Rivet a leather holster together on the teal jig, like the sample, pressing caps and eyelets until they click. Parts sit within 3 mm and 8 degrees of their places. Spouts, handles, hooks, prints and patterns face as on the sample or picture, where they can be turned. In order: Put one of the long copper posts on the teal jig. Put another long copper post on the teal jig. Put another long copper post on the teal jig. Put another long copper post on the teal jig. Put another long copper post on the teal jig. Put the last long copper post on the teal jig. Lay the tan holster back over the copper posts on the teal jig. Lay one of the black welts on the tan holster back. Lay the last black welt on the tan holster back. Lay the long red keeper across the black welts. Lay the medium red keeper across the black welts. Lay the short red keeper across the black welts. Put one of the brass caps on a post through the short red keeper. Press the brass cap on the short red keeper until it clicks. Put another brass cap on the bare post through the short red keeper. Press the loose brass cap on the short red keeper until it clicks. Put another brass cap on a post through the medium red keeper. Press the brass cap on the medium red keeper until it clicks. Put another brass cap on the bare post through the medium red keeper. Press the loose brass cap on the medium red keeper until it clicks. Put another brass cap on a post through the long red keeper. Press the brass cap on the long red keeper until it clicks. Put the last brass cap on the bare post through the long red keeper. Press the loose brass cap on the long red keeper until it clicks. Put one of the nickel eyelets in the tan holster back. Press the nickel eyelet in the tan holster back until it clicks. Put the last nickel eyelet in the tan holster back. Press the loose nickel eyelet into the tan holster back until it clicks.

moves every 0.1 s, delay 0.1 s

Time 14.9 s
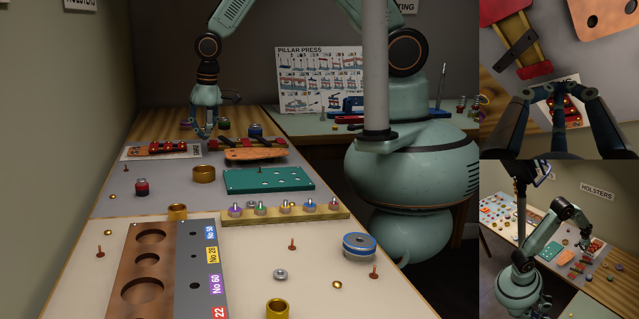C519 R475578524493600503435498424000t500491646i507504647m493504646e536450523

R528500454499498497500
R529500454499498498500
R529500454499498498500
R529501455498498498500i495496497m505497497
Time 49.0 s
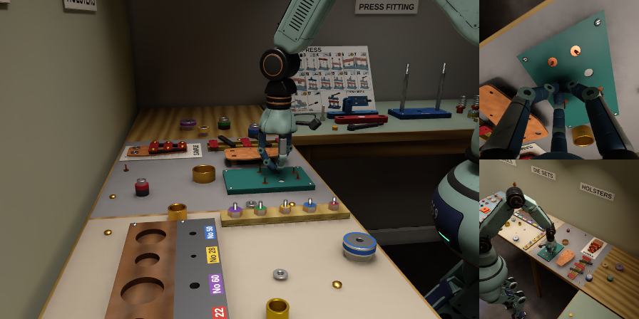C519 R520586482499600499426499433000t500492646i508504646m493504647e564452457

Rt500497500i503502500m497502500
Rt500495500i504503500m495503500
Rt500494500i505503500m494503500
Ri503502500m496503500
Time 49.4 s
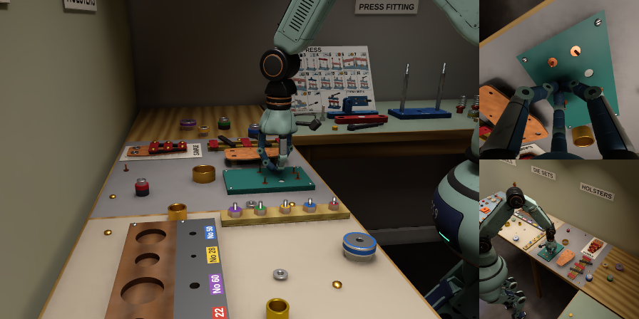C519 R520586482499600499426499433008t500488647i511506646m490506647e564452457

hold
Rm500501500
hold
hold
R500494500
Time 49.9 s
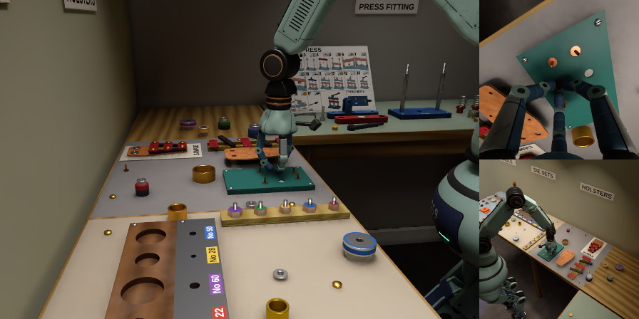C519 R520586482499600499426499433014t500485647i513507646m487508647e564452457

R500487500
R500478500
R500473500
R500476500
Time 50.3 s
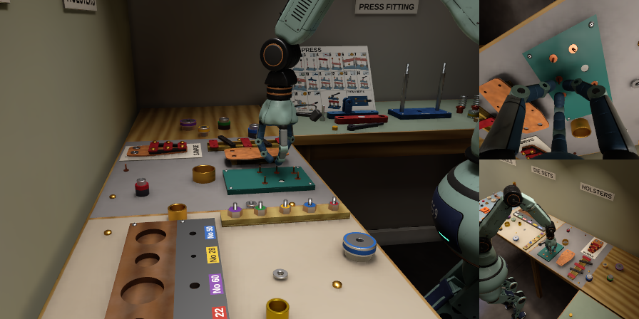C519 R520577482499600499426499433014t500485647i513507646m487508647e569447455

R500482500
R500490500500500499500
hold
hold
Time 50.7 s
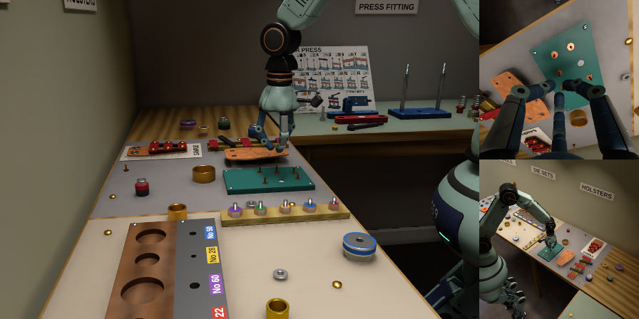C519 R520572482500600499426500433014t500485647i513507646m487508647e571445454

hold
B500498500
R500500500 B500492500
B501485500
B501478500
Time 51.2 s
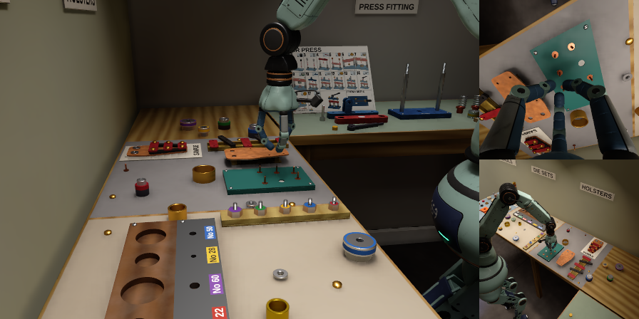C519 R520572484500600500426500433014t500485647i513507646m487508647e572445457

B501473500
B501470500
B501468500
B501469500
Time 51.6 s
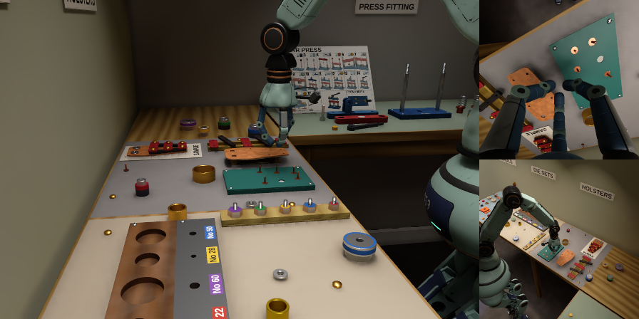C519 R522572496500600499426500433014t500485647i513507646m487508647e573445470

B501472500
B501477500
B500484500
B500491500
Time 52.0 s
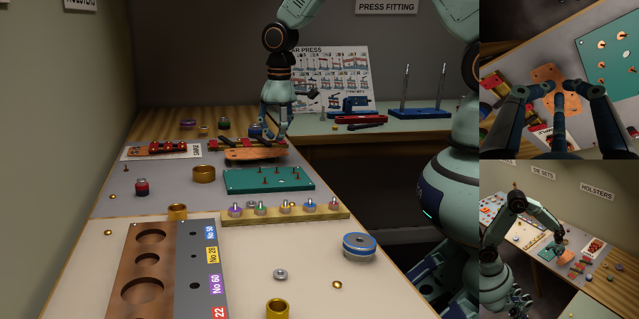C519 R523572508500600499426499433014t500485647i513507646m487508647e574445480

B501496500
B503496500
B506491500
B509484500
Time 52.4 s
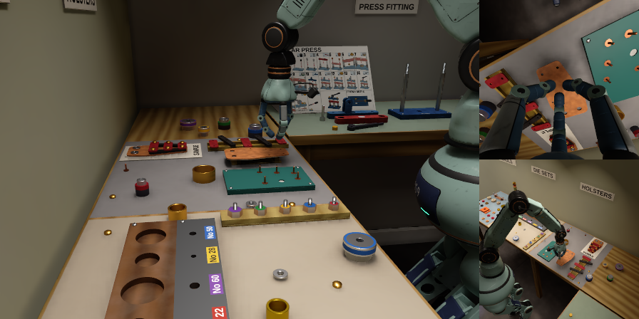C519 R522572510500600499426500433014t500485647i513507646m487508647e573445483

B512478500
B515473500
B517470500
B518467500
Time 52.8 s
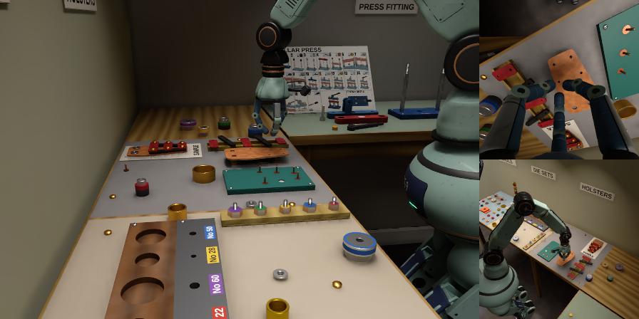C519 R518572521500600499426500433014t500485647i513507646m487508647e568445495

B519465500
B519465500
B519465499
B518467499
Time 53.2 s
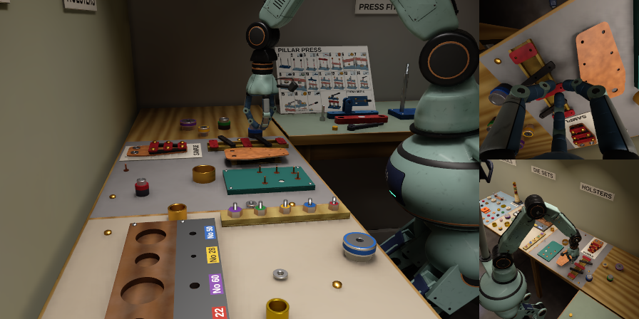C519 R511572538500600499426500433014t500485647i513507646m487508647e562445511

B517469500
B516472500
B514476500
B511480500
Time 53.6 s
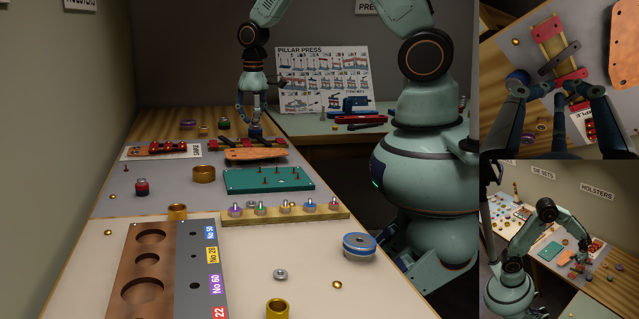C519 R506572552500600499426500433014t500485647i513507646m487508647e556445525

B508486500
B505492500
hold
hold
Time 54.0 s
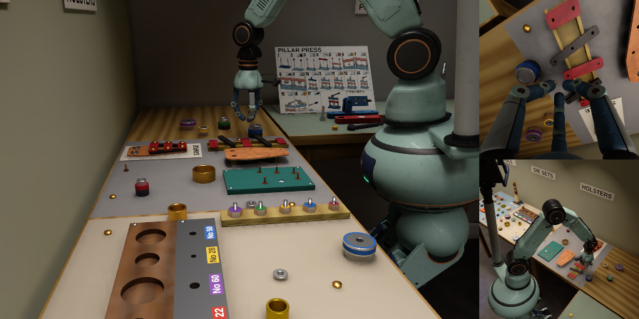C519 R503572558500600499426500433014t500485647i513507646m487508647e554445529

hold
hold
hold
R494500496
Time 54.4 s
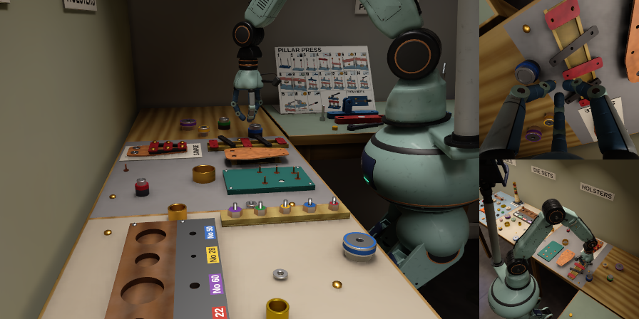C519 R503572558500600499426500433014t500485647i513507646m487508647e554445529

R487500490500500501500
R478501483
R470501476500500502500
R464501472
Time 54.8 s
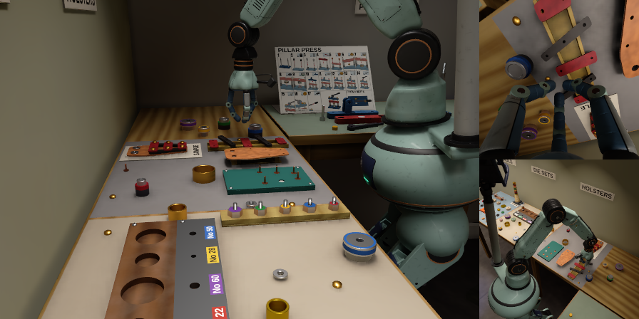C519 R496572552499600499426499433014t500485647i513507646m487508647e551447526

R460501469500500502500
R460501469499500503500
R460501469499500503500
R460501469500500503500
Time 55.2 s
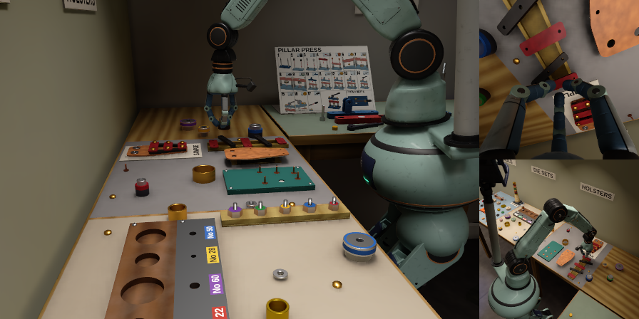C519 R479573539496600499426497433014t500485647i513507646m487508647e543452521

R459501468500500503500
R460501469
R460501469499500502500
R460501469499500503500
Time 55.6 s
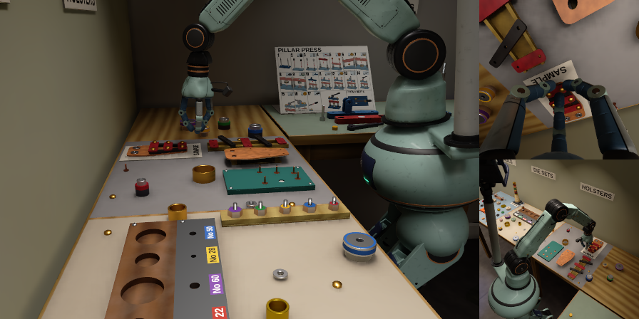C519 R461573524494600499426495433014t500485647i513507646m487508647e534461515

R461501470500500503500
R460501469500500503500
R459501468500500503500
R459502468500500503500
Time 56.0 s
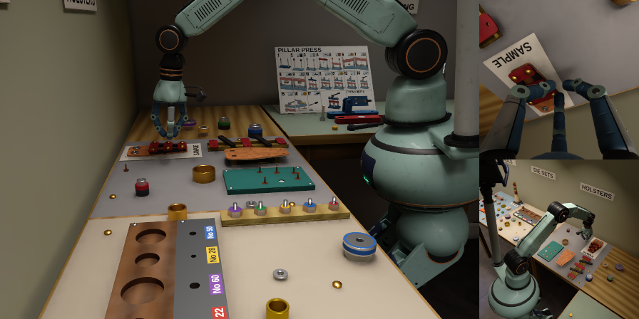C519 R444574510490600499426492433014t500485647i513507646m487508647e526472509

R460504469500500503500
R462509471
R466514475499500502500
R477518483
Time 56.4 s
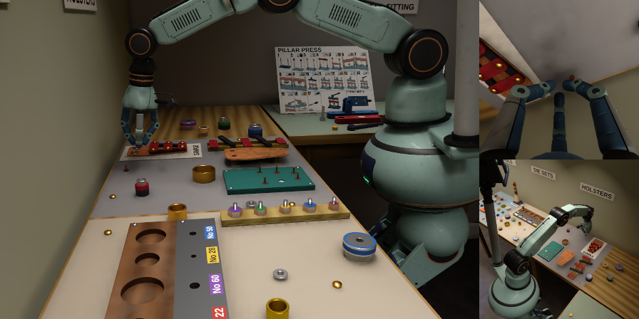C519 R427576497488599499427491433014t500485647i513507646m487508647e517493502

R489518492
R495512497
R498506499
R499502500500500501500
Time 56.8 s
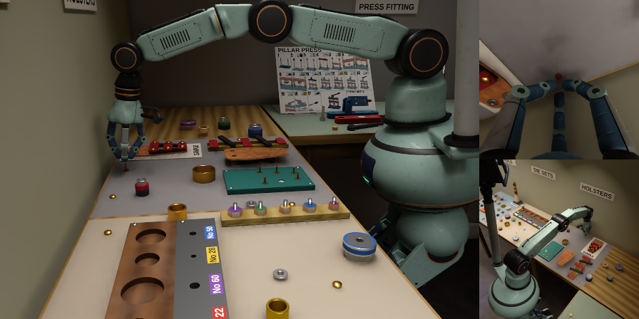C519 R422583493487599498427489433014t500485647i513507646m487508647e515501501

hold
hold
R500504500
R501509500
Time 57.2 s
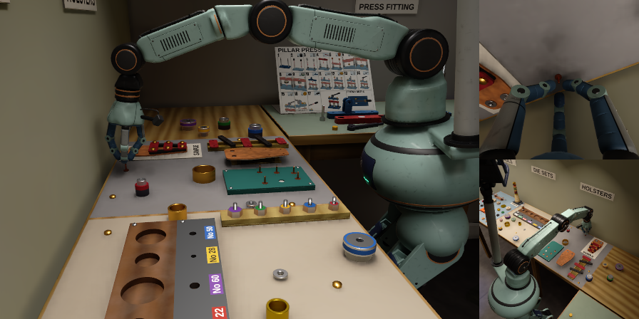C519 R422583493486599499427489433014t500485647i513507646m487508647e515501501

R501511500
R500511500t500505500i496498500m504497500
R500508500
R500504500t500505500i496498500m504497500
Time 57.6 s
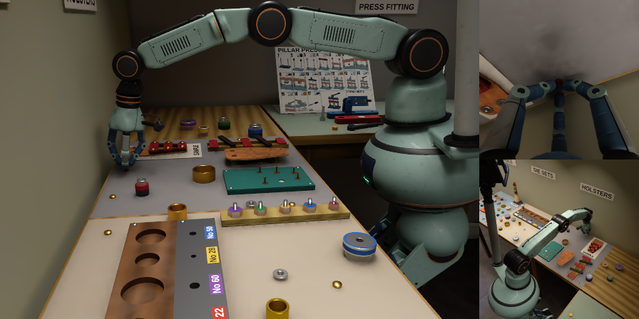C519 R423588493486599499427489433010t500487647i512507646m488507647e515503501

Rt500505500i496498500m505497500
Rt500505500i496498500m505497500
Rt500505500i496498500m505497500
Rt500502499i497498498m503498498
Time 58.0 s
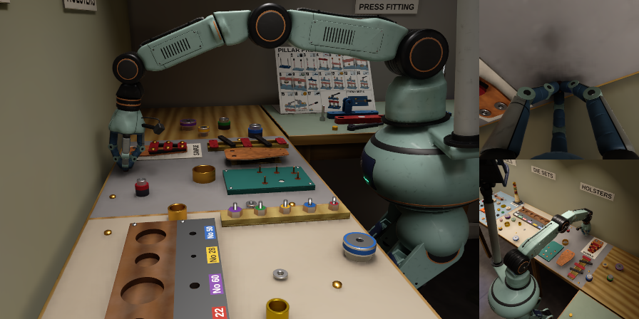C519 R423589493486599499427489433001t500492647i509505647m492504648e515503501

Rt500504497i494496496m507496495
hold
Rm506498496
hold
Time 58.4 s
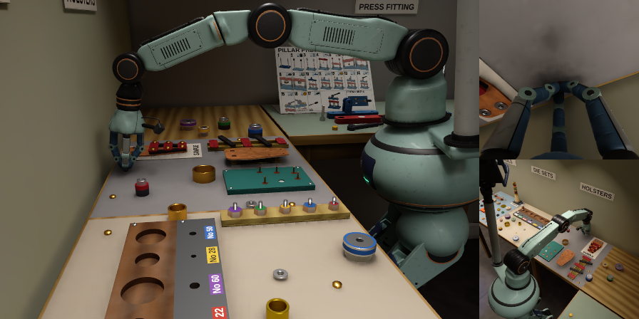C519 R423589493486599499427489433000t500493646i508504647m493503647e515503501

R500499500i494498497
R500496500
R501490500
R504481499500499500500
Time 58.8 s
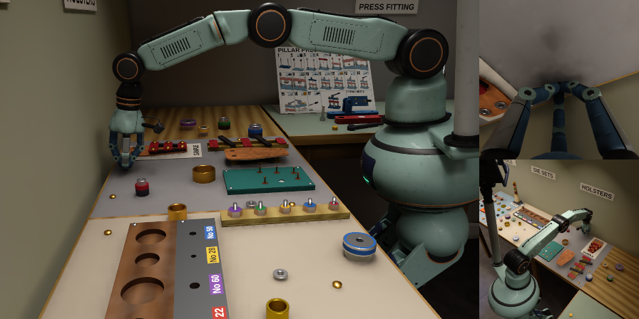C519 R423587493486599499427489433000t500493646i508505647m493504646e515501501

R509474498
R522472494500499499500
R536475491501498498500
R546484489501497498500
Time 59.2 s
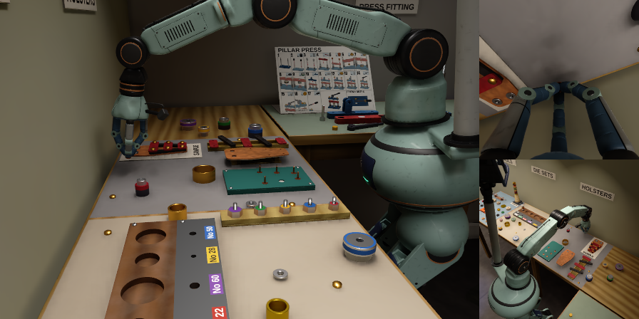C519 R429577491487599498428489432000t500493646i508505647m493504646e521482500

R550493487500497497500
R552499487500497497500
R551501487501498497500t500503498i495496496m506498497
R552501487501498497500
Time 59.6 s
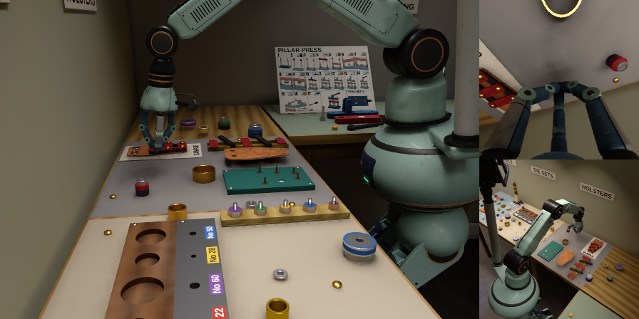C519 R451574486489599499431492428000t500493646i508505647m493504646e532463498

R551501487500497497500
R550500487500497497500
R550500488500498497500
R551501487500497497500
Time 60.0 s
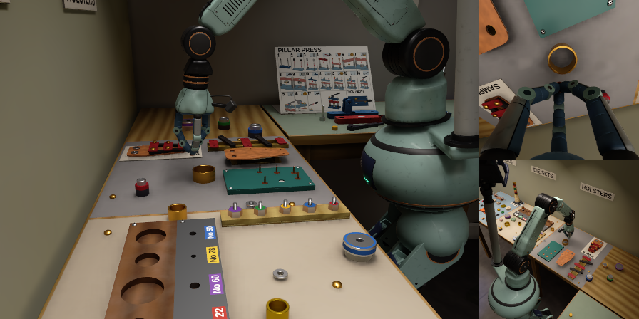C519 R474574481492600499433494426000t500493646i508504646m493504646e543452496

R551501487500497497500
R550500487501497497500
R550500487501498497500
R551501487500498497500
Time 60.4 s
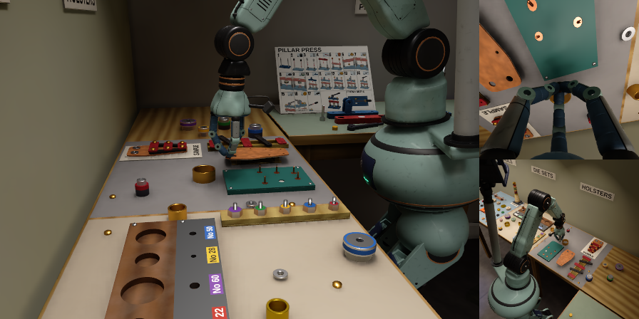C519 R496574476495600500436497423000t500493646i508504646m493504646e553444495

R550503487500497497500
R545510488500498497500
R540518490500498497500
R526522494
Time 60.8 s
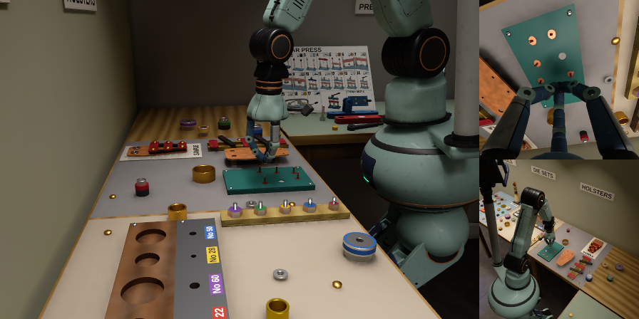C519 R518577470499600501439500421000t500493646i508504646m493504646e558441492

R512521497
R504514499
R501507500
hold
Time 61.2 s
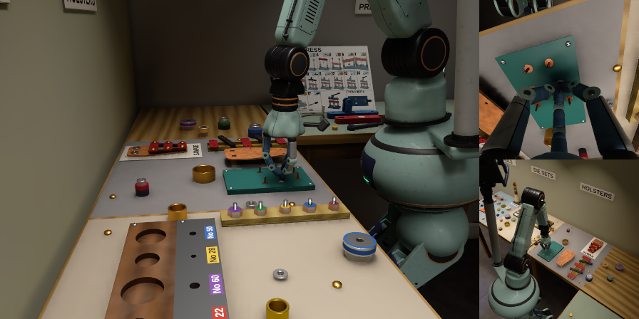C519 R523585469500600501439500420000t500493646i508504646m493504646e554443489

R499501500t500503499i494498497
hold
hold
hold
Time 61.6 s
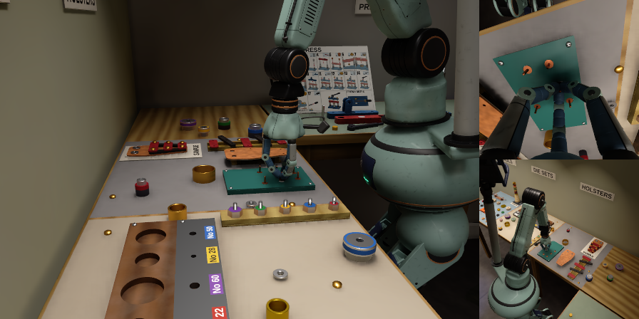C519 R523585469500600501439500421000t500493646i508505646m493504646e554444489

R500499499
R500500499500501500500
R499501499
R499502499
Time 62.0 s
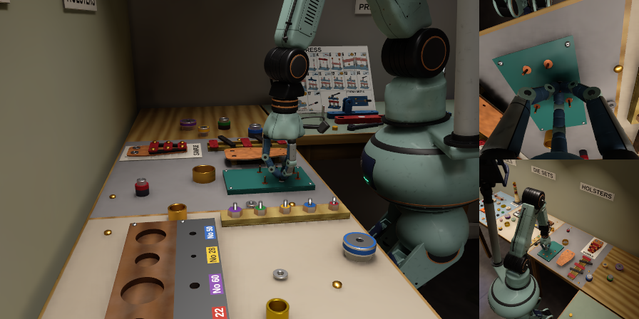C519 R523585469500600501439500421000t500493646i508505646m493504646e554444489

R500503500
Rt500502499i496498498m505499498
R500501500t500501499i499499499m502500499
Rt500499500i501501500m499501500
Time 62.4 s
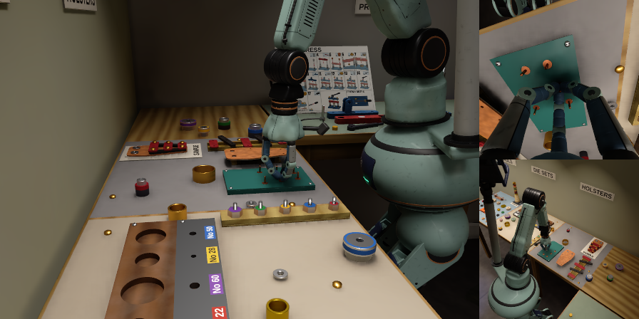C519 R523586469500600501439500421001t500493646i508505646m493504647e553444489

Rt500497500i503502500m497501500
Rt500495500i504503500m495502500
Rt500493500i505503500m495503500
Rt500495500i502501500
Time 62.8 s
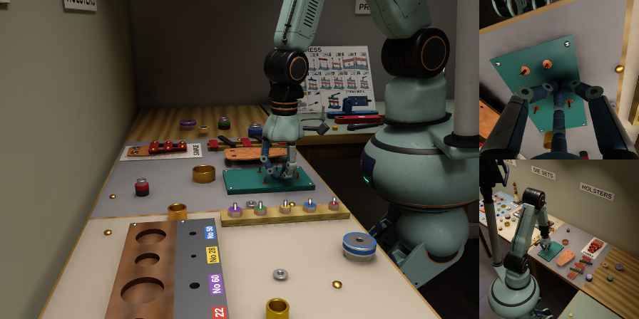C519 R523586469500600501439500421010t500488646i512507646m489506646e553444489

hold
hold
hold
R500494501t500487500i511506500m489506500
R499487502t500475500i522512501m479512500
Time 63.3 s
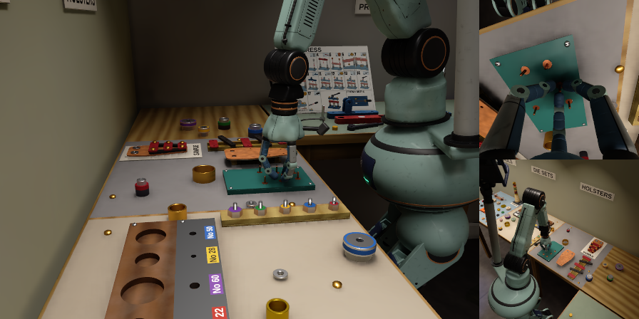C519 R523586469500600501439500421014t500485646i513508646m487508647e554444489

R497481507500499500500t500467500i530517501m470517500
R493479514500497500500t500463500i534520500m466520500
R490483520500496500500t500470500i528516500m472516500
R487488524500495500500i518510499
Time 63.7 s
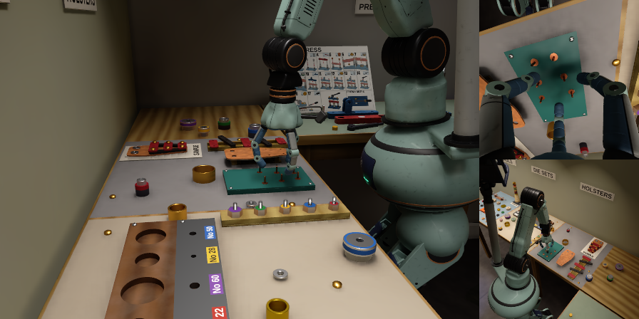C519 R520578473500600500441500419090t500446647i545526648m454526648e559439495

R486493526500495500500
R486496527500495500500
R486499527500495500500
R486500527501495500500
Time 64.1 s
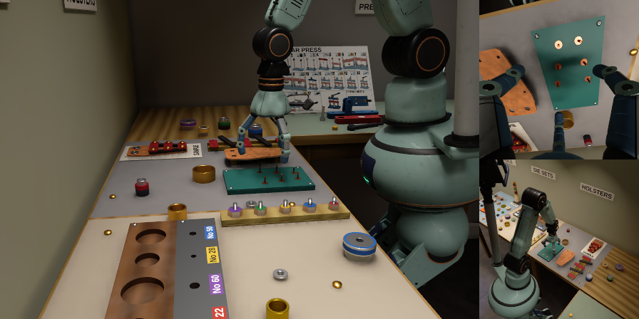C519 R514575485500600499447499415117t500433647i558533647m442533647e559439500

R486500527501495500500
R486500527500495500500
R486501527500495500500
R486503528501494500500
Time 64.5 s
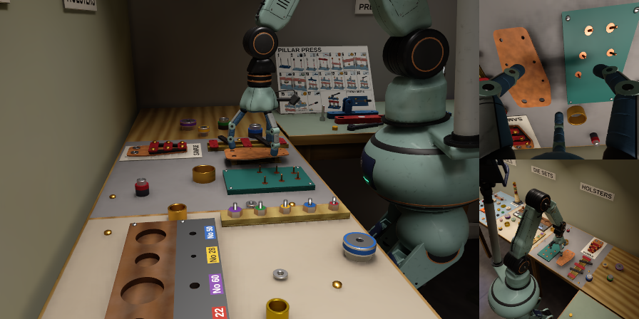C519 R508575497500600499454499411117t500433647i558533647m442533647e556441505

R486505527501495500500
R487507525500496500500
R490512519
R493514512
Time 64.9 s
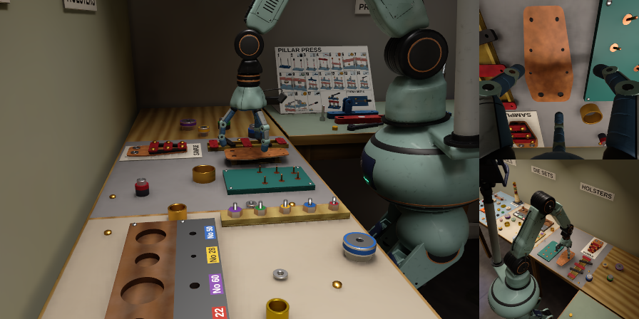C519 R502578508501600499461499408117t500433647i558533647m442533647e551444509

R497511506
R499505502
R500502500
hold
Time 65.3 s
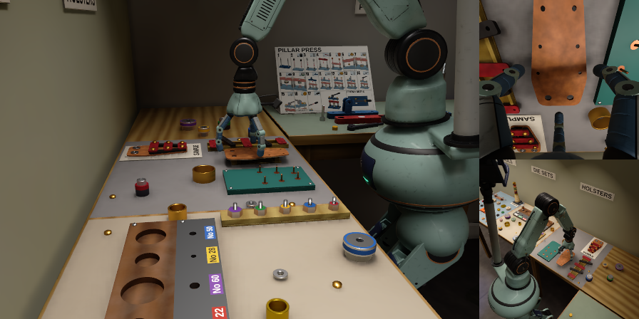C519 R501582510501600499461499408117t500433647i558533647m442533647e548446510

hold
R500500500500499500500
hold
hold
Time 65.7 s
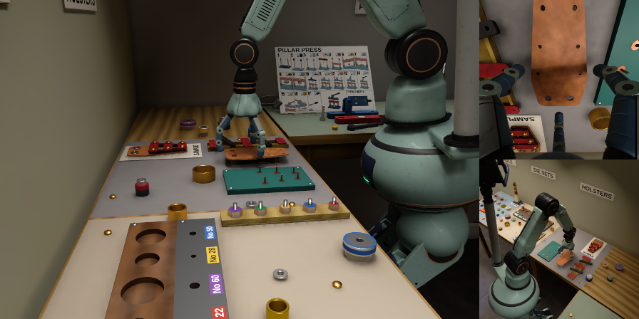C519 R501582510500600499461499408117t500433647i558533647m442533647e548446510

R499503500
R499507500501500501500
R499509500
R500509499
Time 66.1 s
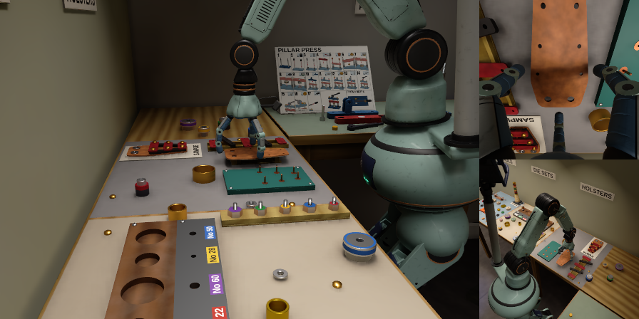C519 R500584510500600500462500408117t500433647i558533647m442533647e547448510

R500506500
R500503500
hold
hold
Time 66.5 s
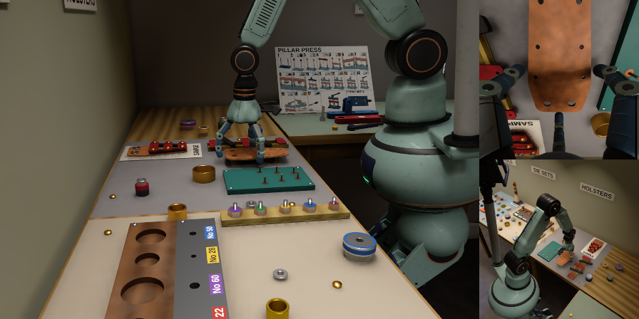C519 R500586510500600500461500408117t500433647i558533647m442533647e545449510

Rt500507500i495498500m504498500
Rm508496500
Ri495498500
Ri496497500m503498500
Ri496497500m502499500
